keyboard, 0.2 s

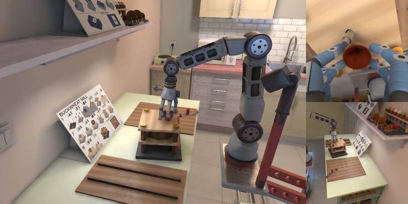R 88 526 974, -1 100 0, 45 1 89, 48, tips 19 -32 147, 18 32 147, -18 32 147, -18 -31 146. Base. Camera 746, 1 43 90, 100 -1 0

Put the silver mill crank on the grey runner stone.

> z8 ring 0 -1 0
